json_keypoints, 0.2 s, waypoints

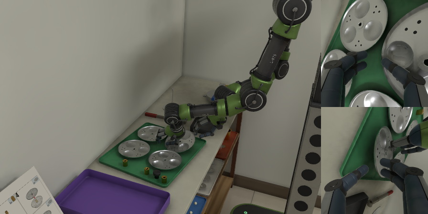R 401 169 75, 63 27 -73, 60 43 68, 22, tips 0 -20 145, 12 19 146, -12 19 146. L 551 247 36, 57 -29 -77, -81 -32 -49, 27, tips 0 22 145, 12 -22 147, -12 -22 147. Base. Camera 6 1626 964, 34 -83 -45, -92 -39 2
{"right": {"points": [325.1, 137.1, 162.0, 388.4, 160.3, 60.6, 413.5, 178.4, 89.2], "thumb": [0.0, -20.5, 145.3], "index": [11.5, 18.8, 146.4], "middle": [-11.5, 18.8, 146.4]}, "left": {"points": [482.4, 281.5, 127.9, 532.0, 239.5, 24.4, 570.2, 254.4, 47.2], "thumb": [0.0, 22.0, 145.3], "index": [11.5, -21.9, 146.9], "middle": [-11.5, -21.9, 146.9]}, "base": [0.0, 0.0, 0.000]}

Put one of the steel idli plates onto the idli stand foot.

{"right": {"points": [335.7, 151.6, 147.2, 404.4, 172.5, 48.7, 428.6, 190.6, 78.6], "thumb": [0.0, -20.8, 145.7], "index": [11.5, 19.2, 146.5], "middle": [-11.5, 19.2, 146.5]}, "left": {"points": [482.3, 281.5, 126.1, 530.4, 239.1, 21.5, 571.9, 255.2, 46.5], "thumb": [0.0, 26.0, 146.3], "index": [11.5, -22.3, 147.0], "middle": [-11.5, -22.3, 147.0]}, "base": [0.0, -0.1, 0.000]}
